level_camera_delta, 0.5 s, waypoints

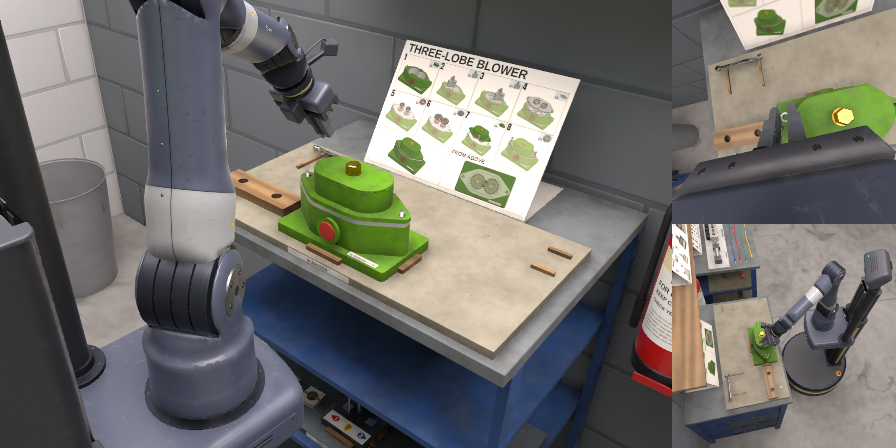R -20 469 1090, 36 82 45, 78 0 -62, 12. Base. Camera 685, 0 53 85, 100 0 0

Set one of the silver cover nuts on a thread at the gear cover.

R470555508500494501488
